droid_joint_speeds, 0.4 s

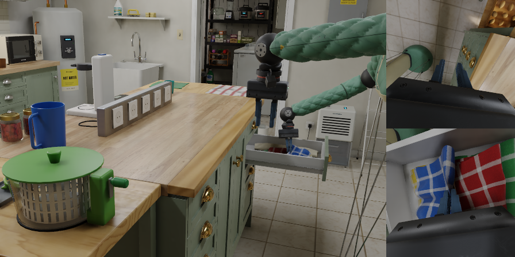R joints 4 57 -34 91 78 -70 -85, 516 -481 677, -17 37 -91, 98 11 -14, 5. L joints 74 95 -86 124 85 -80 -60, 509 574 1110, 0 0 -100, 100 0 0, 28. Torso joints 856. Base. Camera 348 1647 1400, 32 -90 -28, -94 -34 2

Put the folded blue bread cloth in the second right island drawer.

[0.00, -0.01, 0.00, -0.02, 0.00, 0.00, -0.01, 0.94, 0.00, 0.00, 0.00, 0.00, 0.00, 0.00, 0.00, 0.74, 0.000, 0.000, 0.000, 0.000]
